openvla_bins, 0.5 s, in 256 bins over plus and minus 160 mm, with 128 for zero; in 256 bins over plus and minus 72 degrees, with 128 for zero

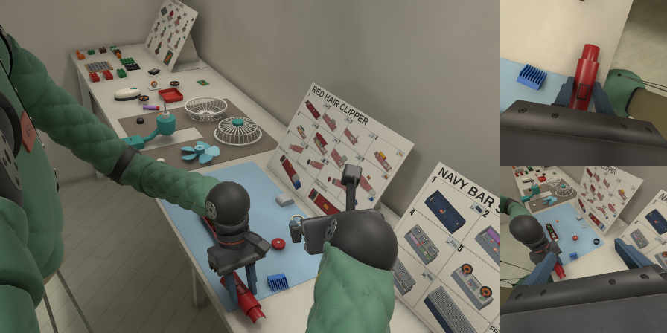R 133 93 762, 0 -2 100, 99 -15 0, 110. L -15 269 966, 14 94 31, -85 27 -45, 36. Camera 785, 3 -84 -54

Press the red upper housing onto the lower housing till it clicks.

128 128 128 128 128 128 255 109 88 159 130 66 89 63
